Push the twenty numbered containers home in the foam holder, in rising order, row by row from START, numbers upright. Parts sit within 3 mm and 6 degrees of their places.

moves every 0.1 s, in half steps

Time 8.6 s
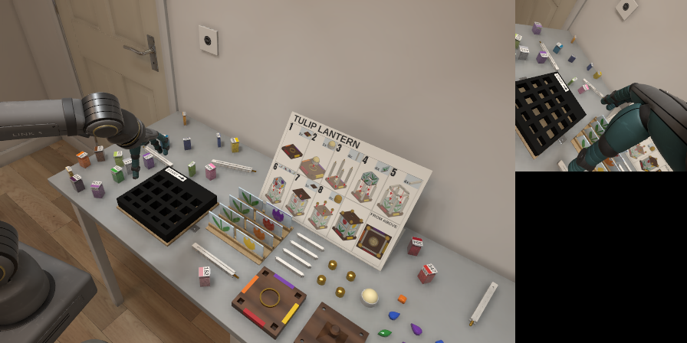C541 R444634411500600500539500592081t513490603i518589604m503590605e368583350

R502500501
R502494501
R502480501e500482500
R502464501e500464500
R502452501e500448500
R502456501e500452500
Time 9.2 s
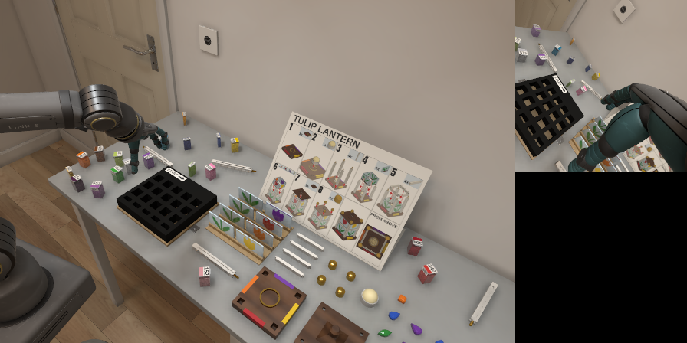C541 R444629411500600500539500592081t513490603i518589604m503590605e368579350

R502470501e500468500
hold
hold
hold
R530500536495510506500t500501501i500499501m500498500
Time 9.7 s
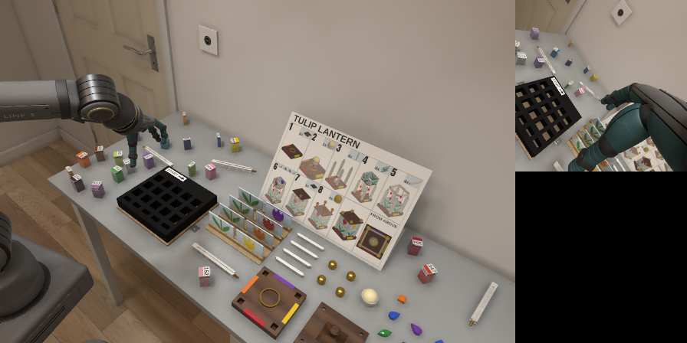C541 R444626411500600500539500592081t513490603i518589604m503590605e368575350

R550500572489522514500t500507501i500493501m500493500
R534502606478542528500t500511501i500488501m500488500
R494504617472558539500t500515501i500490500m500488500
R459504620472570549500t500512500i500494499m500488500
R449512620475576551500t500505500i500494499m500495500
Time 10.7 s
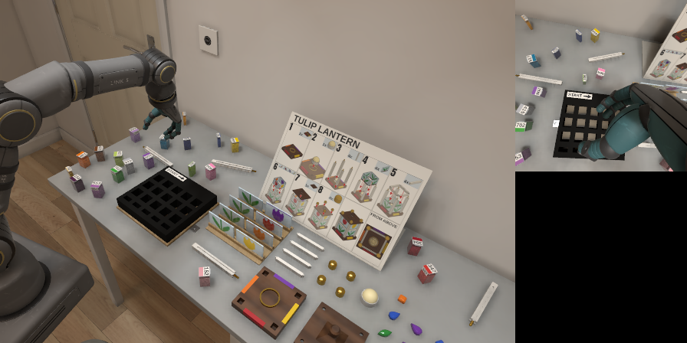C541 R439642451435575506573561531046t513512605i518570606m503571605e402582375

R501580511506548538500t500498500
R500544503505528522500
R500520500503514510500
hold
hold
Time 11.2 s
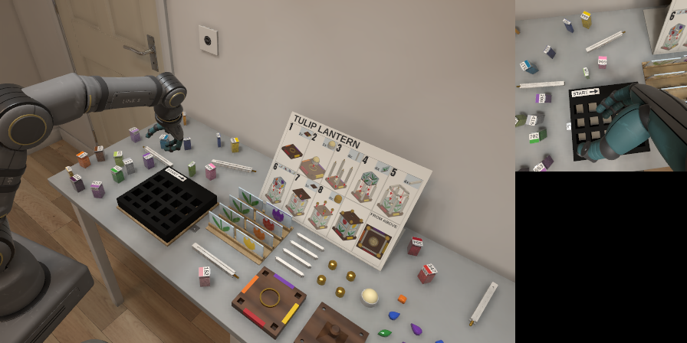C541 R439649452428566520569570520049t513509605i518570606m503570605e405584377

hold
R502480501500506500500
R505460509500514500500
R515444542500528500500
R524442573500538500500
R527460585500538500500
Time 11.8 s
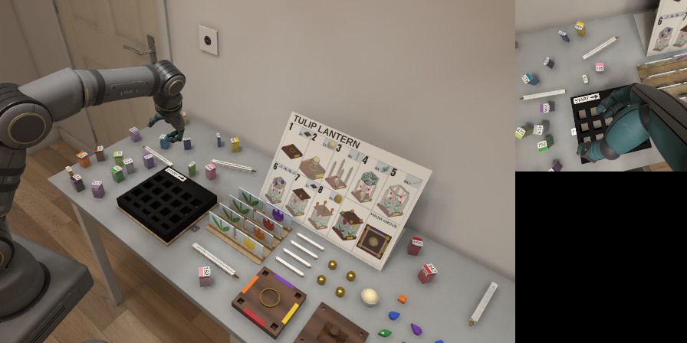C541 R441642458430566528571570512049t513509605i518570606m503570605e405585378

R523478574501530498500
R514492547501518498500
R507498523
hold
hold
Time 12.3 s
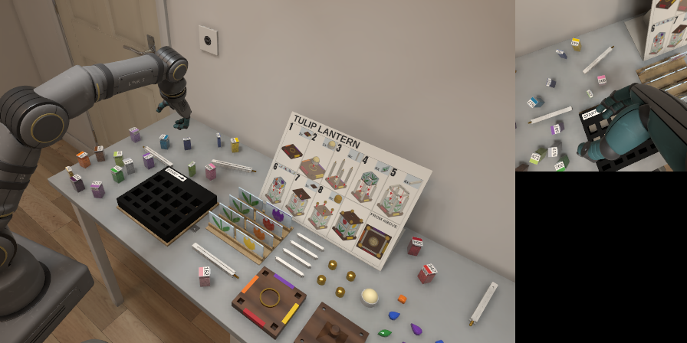C541 R444639468435566538572569502049t513509605i518570606m503570605e407589384

hold
R511498486500508500500
R523498467500518500500
R549498434500536500500
R568500404500550500500
R587500380500558500500
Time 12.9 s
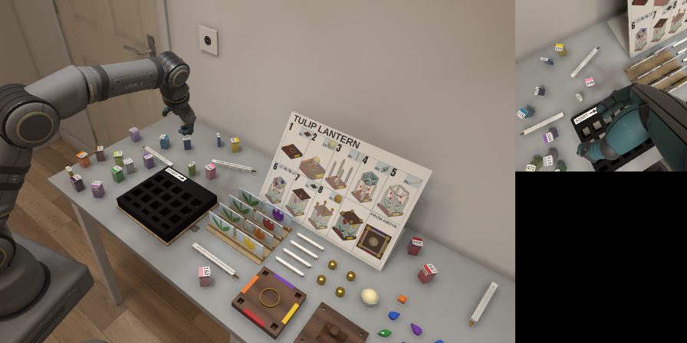C541 R450639460442566548572569491049t513509605i518570606m503570605e405585379

R595500366500562500500
R600500360500562500500
R600500360499564502500
R600500360500564500500
R599500364500564500500
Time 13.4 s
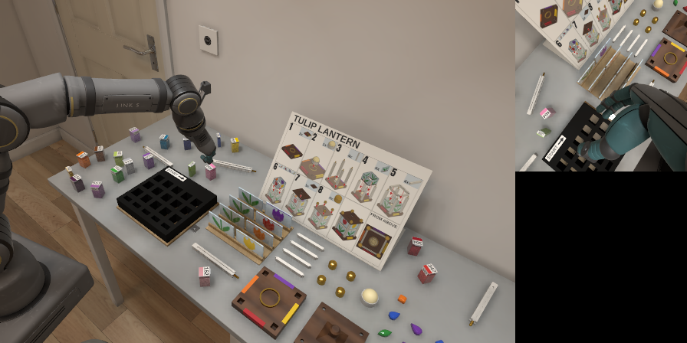C541 R471639433468566568560570461049t513509605i518570606m503570605e402580369

R597498368500562500500
R589500377499560502500
R570500402500550500500
R549500432498538499500
R527500463498524499500
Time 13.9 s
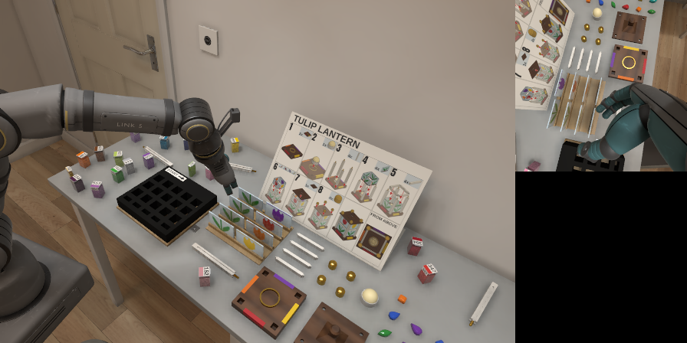C541 R489639410497566575541570441049t513509605i518570606m503570605e403580365

hold
R505500497
R502500501500500500500
hold
hold
B502497495
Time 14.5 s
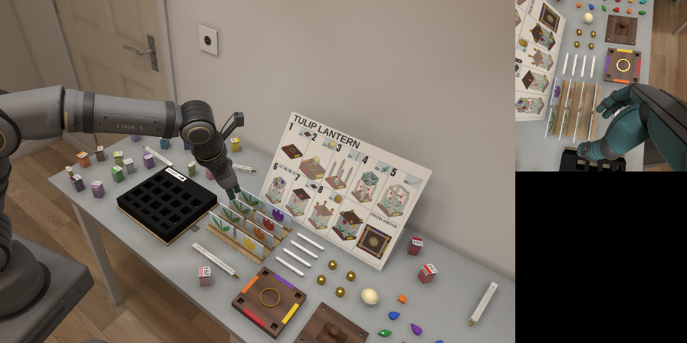C541 R490639407501566575538570439049t513509605i518570606m503570605e403580365

B507488482
B514475464
B520463448
B523456438
B523456437
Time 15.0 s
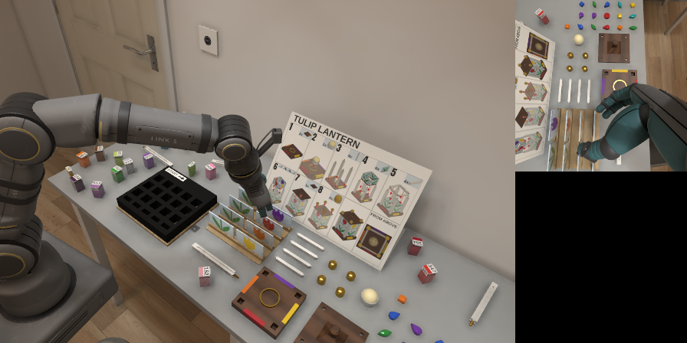C541 R514639392511566574529569434049t513509605i518570606m503570605e422580362

B521461443
B516470457
B509483476
hold
hold
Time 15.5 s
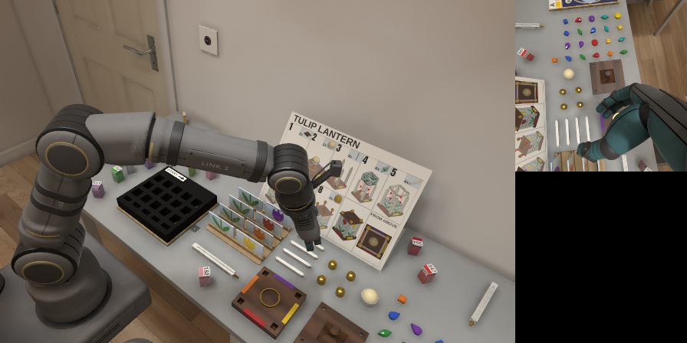C541 R534639374520566573520570431049t513509605i518570606m503570605e438580356

hold
hold
hold
hold
R497500500
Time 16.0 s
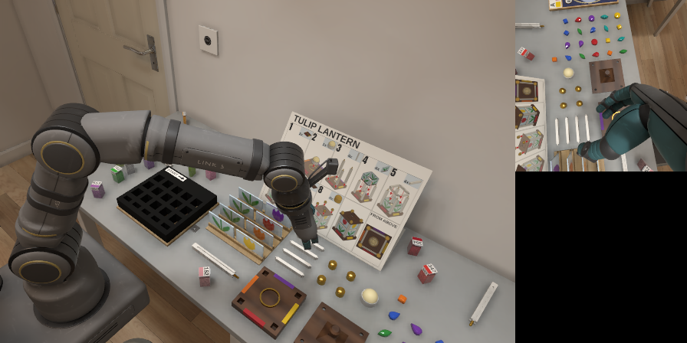C541 R533639375520566573521570431049t513509605i518570606m503570605e438580357

R485498493493500502500
R467498484485500503500
R432496470474500507500
R402498456461500510500
R387508446454500513500
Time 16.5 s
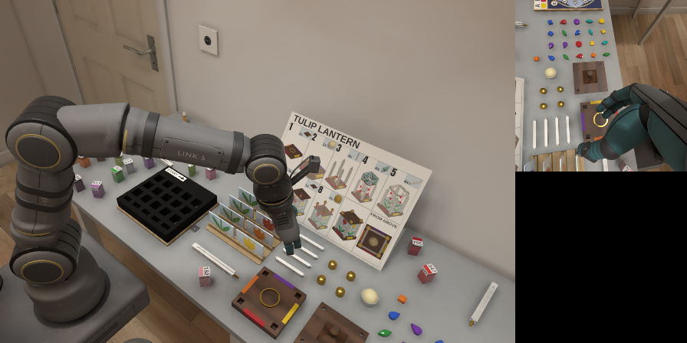C541 R522639369517577562518559421049t513509605i518570606m503570605e431577356

R389526443450500514500
R413564452450500514500
R439602465450500514500
R456636478448498515500
R461652487448498515500
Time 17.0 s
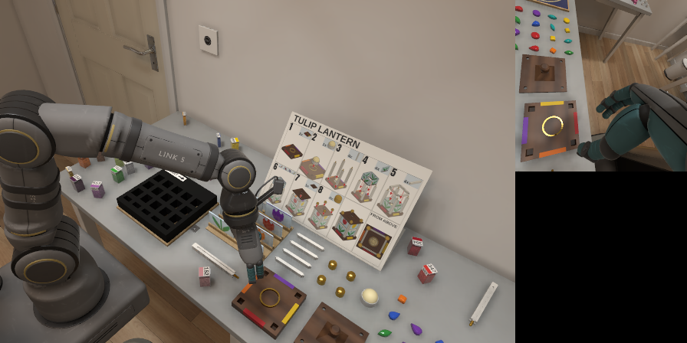C541 R507654360510593535514533407049t513509605i518570606m503570605e423575356

R459656493449500513500
R460646496452500513500
R462618496461500510500
R468584495471500508500
R481546495482500504500
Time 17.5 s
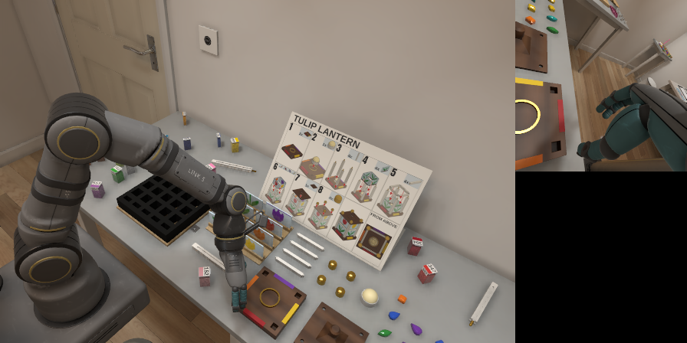C541 R498683358501600503512502401049t513509605i518570606m503570605e437581365

R490522497
hold
hold
hold
B500501500
B501509500
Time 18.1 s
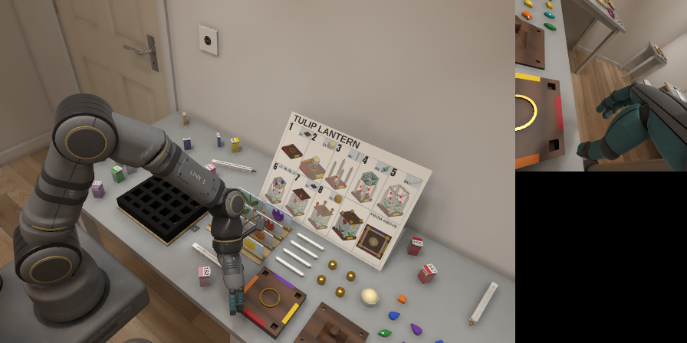C541 R497684357501600500512500401049t513509605i518570606m503570605e438582367

R500498500 B503524500
B506540501
B507551501
B508554501
B507550501
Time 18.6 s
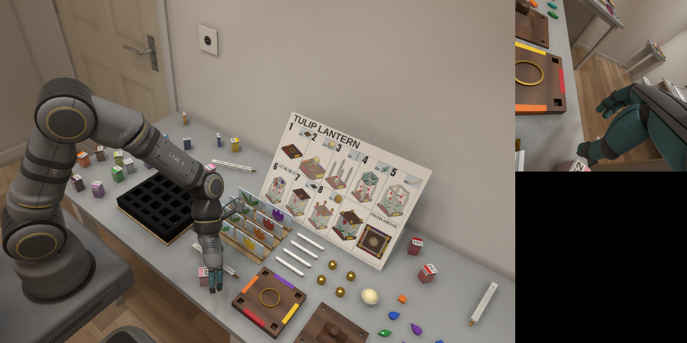C541 R483684372501600500513500401049t513509605i518570606m503570605e424582381

B506538501
B503521500
hold
hold
hold
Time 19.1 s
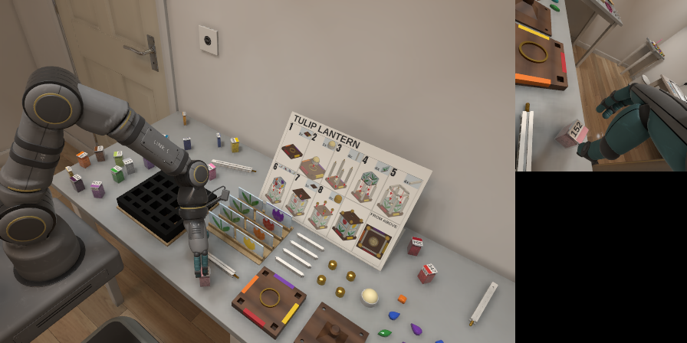C541 R476684379501600500513500401049t513509605i518570606m503570605e417582389

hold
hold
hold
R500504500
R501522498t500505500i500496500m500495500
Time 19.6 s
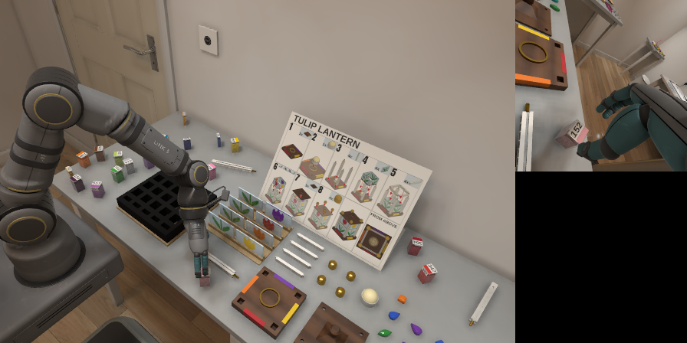C541 R476684379501600500513500401049t513509605i518570606m503570605e417582389

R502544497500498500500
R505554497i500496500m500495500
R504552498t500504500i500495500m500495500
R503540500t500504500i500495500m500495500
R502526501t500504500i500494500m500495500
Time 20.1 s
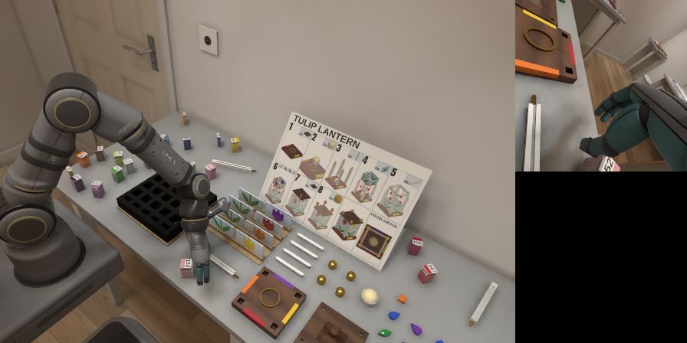C541 R476694379501600500514500401034t513515605i518563606m504562605e422586392

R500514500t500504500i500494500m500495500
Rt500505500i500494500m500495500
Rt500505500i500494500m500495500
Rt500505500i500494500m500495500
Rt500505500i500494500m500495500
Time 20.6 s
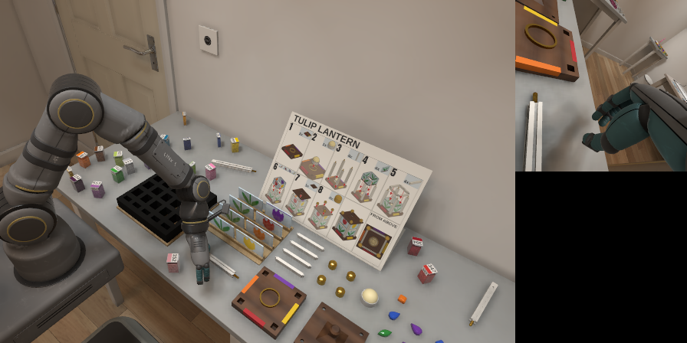C541 R476695379501600500514500401020t513522605i518554606m504555605e423586392

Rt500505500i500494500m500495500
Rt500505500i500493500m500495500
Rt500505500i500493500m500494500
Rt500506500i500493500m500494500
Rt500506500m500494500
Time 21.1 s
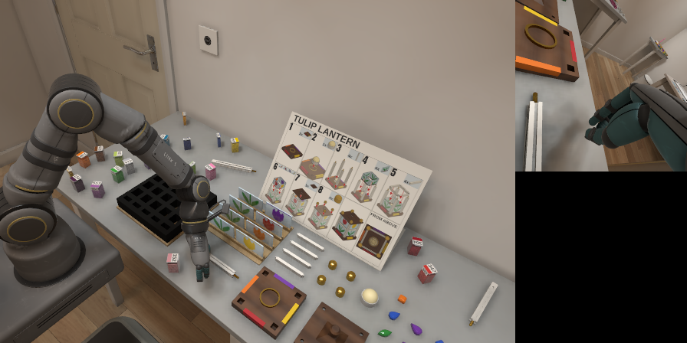C541 R476695379501600500514500401003t513529605i518544606m504546606e423586392

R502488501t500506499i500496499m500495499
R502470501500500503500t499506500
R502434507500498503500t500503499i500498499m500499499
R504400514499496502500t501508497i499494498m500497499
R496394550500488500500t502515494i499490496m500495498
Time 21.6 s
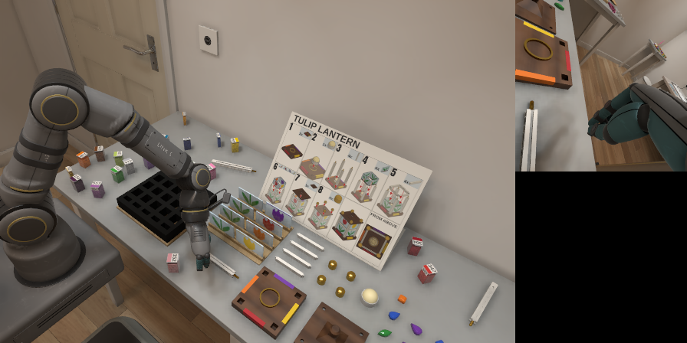C541 R477684380500600500515500401000t513535604i517542605m504542604e419583390

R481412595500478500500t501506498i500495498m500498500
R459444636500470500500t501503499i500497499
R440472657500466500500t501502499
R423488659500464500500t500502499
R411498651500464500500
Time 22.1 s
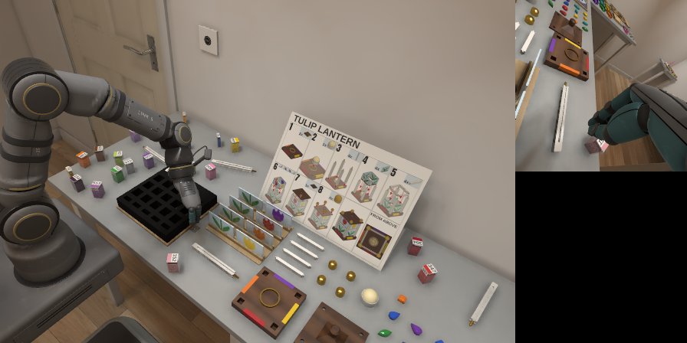C541 R467675408500600500536500407000t512534604i518542605m504541605e409579391

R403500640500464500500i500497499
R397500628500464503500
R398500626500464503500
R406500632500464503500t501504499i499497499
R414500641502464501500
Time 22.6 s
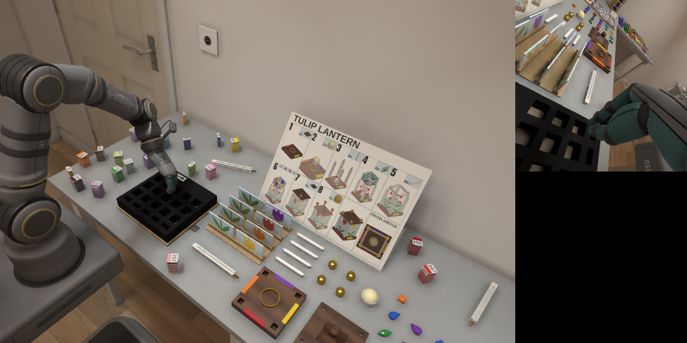C541 R446675435500600500558500419000t512534604i518542605m504541605e404580397

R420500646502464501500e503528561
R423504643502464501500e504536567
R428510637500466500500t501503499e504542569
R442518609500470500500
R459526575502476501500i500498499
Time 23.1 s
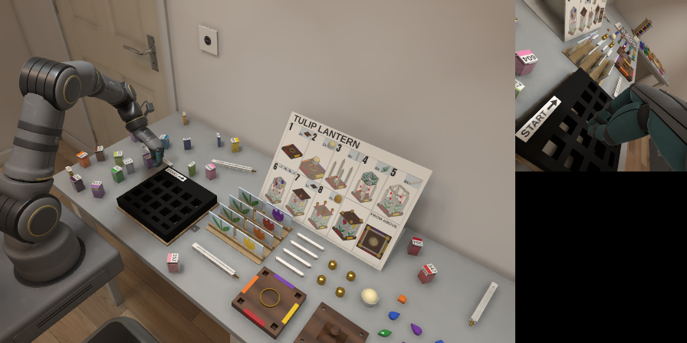C541 R432677462500600499576499435000t512534604i518542605m504541605e404587411

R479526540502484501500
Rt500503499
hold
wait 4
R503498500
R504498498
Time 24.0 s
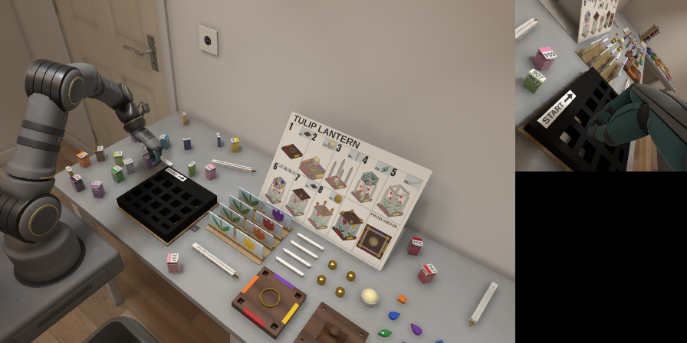C541 R430679466500600500579500439000t512533604i518540605m504541605e404590414

hold
Rt501503499i501500500
hold
Ri500501500
Ri500501500
R504498495500502500500t500502499i500502500m500501500
R506500482500506500500t500494500i501511502m500509501
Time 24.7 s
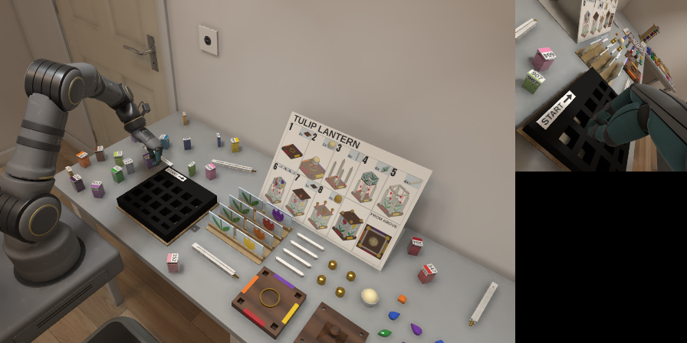C541 R430679465500600500579500439000t512533604i518540605m504541605e404589414

R517500460499514502500t500481501i502524503m500519502
R528500425496524505500t500474500i501527501m500526501
R541498393493532505500t500479500i500524499m500519500
R548498368492538507500t500489499i499514497m500513499
R554498354491540508500
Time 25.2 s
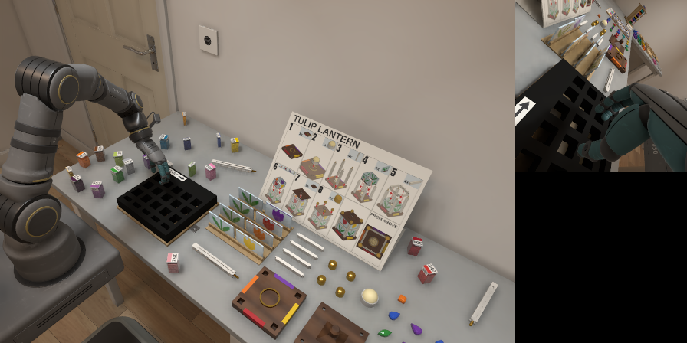C541 R437679447497600497566500425049t512508604i519570606m503568606e405585407

R554500351493540509500
R558500352493540509500
R565500363494540511500t501500501i499499500
R574500370494540511500
R580500372495540509500t501501500
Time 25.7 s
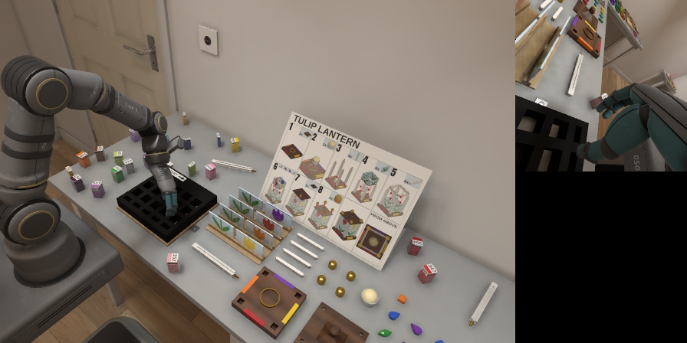C541 R449679418488599495542501409051t513507605i518571606m503570605e407580396

R580502369495540509500
R571510362495540509500
R551520367495538509500
R515530390497530508500
R486532420498522506500
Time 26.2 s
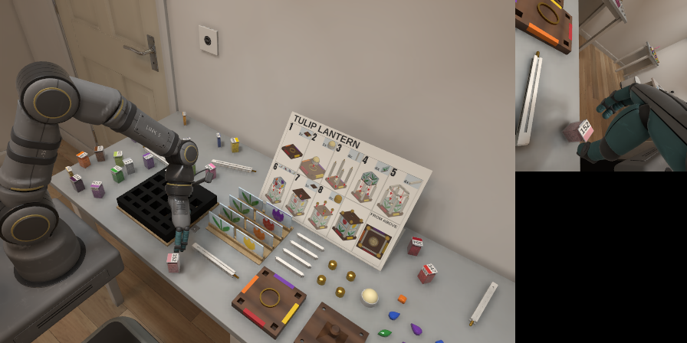C541 R460683393481598497517501402049t513508604i517571606m503570605e413581391

R479524455
hold
hold
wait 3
R499500502
hold
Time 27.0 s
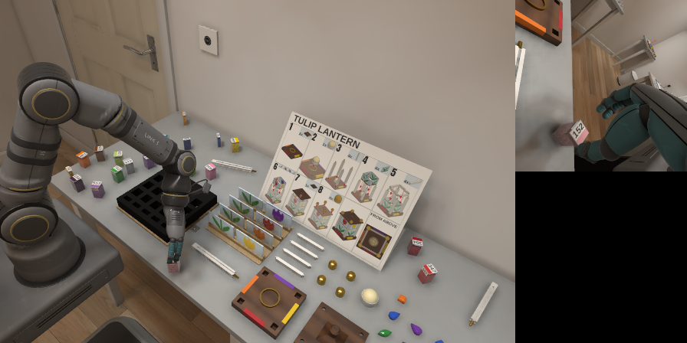C541 R457685389480598497514500401049t513508604i517571606m503570605e413581391

hold
hold
R498522499500512500500t500502500m500499500
R495542496498520499500t500505500i500496500m500495500e534518512
R494556495498520499500t500505500
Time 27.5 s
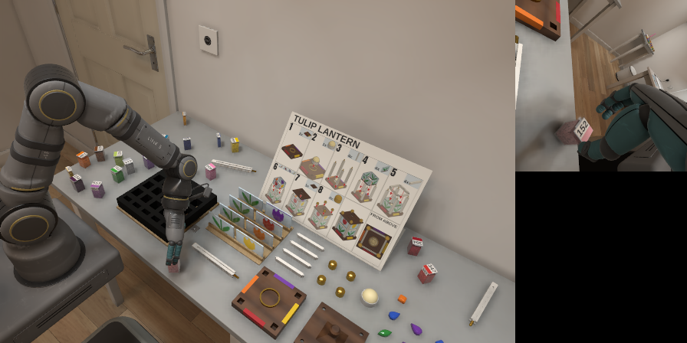C541 R456689389480598498507500400045t513511604i517569606m503568605e416582392

R492552497t500505500i500496500m500495500
R493540499t500504500i500495500m500495500
R494526501t500504500i500495500m500495500
Rt500504500i500494500m500495500
Rt500504500i500494500m500495500
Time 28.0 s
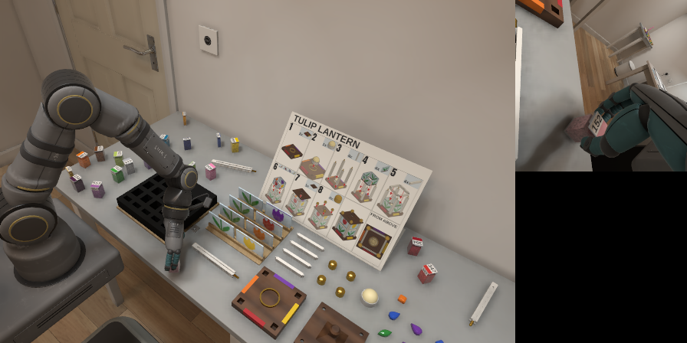C541 R455696389480598499504500400031t513517604i517561606m503560605e421585394

Rt500504500i500494500m500495500
R501500498t500504500i500493500m500495500
Rt500504500i500493500m500494500
Rt500503499i500496499m500498499
R500500500t501512497i500492497m500497498
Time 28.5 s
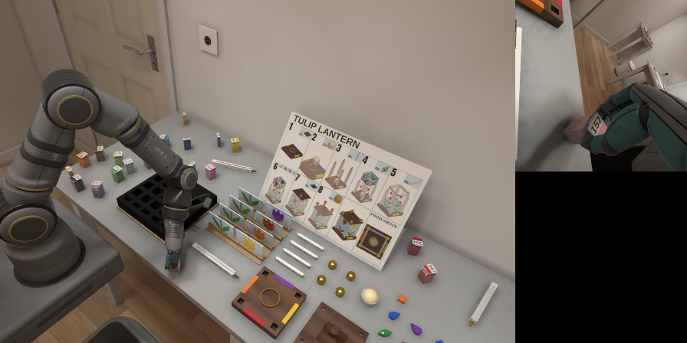C541 R455696388480598499504500400024t513518605i517555606m503555606e421585394

R500498500t502521494i500488495m500495497
R500484500502500501500t502524493i500486495m500494498
R503462502502498501500i499486495m500493498
R516426515502496501500
R525396533500490500500i499485495
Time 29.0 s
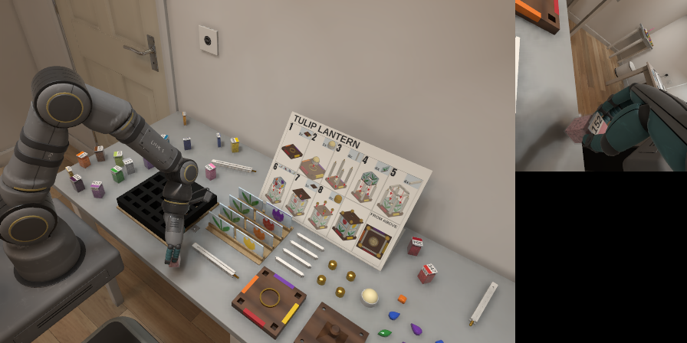C541 R456689389480598499506500400022t513520604i517555605m503555605e418583392

R507396569500480500500
R477418604500468500500
R444452626500460500500
R428476634500456500500
R428492640500454500500
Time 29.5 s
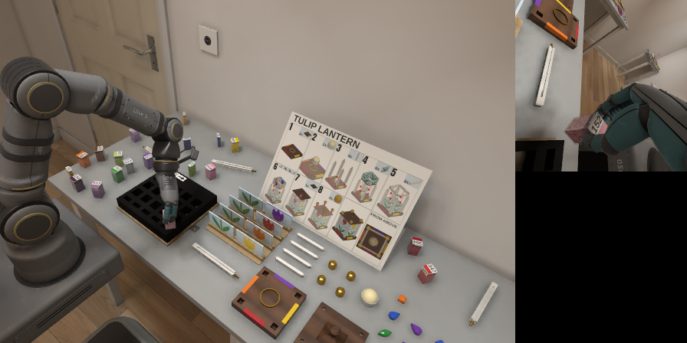C541 R449675411481598494529500404022t513520604i518555605m503555605e408579392

R435498647499454502500
R444500655499454502500
R447500657502454501500
R449500656502454501500
R449502656502454501500e506544573
